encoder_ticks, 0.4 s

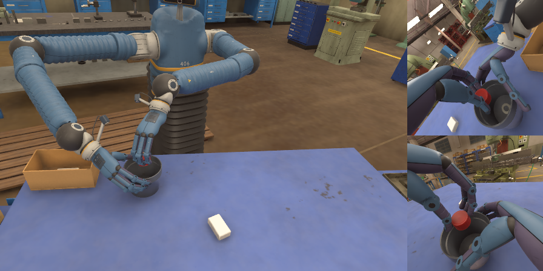R joints -56 110 47 90 160 -28 -5, 796 -475 950, 7 81 -58, 100 -8 0, 116, tips 15 -38 132, 23 104 142, 6 101 142, -11 97 138. L joints 102 -12 -90 62 66 -51 41, 795 -459 1003, 15 -15 -98, -71 67 -21, 40, tips 15 -12 145, 23 -67 142, 6 -66 142, -10 -62 137. Torso joints 284. Camera 1412 -626 1540, -70 43 -57, 47 88 8
1406,3299,2587,3071,3873,1730,1996,116,15,-38,132,23,104,142,6,101,142,-11,97,138,3206,1915,1029,2754,2798,1472,2515,40,15,-12,145,23,-67,142,6,-66,142,-10,-62,137,284

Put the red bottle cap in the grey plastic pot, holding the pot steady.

1407,3298,2587,3072,3873,1731,1996,111,15,-26,138,23,93,143,6,90,142,-10,95,138,3164,1915,998,2773,2748,1495,2556,25,15,-16,144,23,-63,142,6,-66,142,-10,-62,137,284
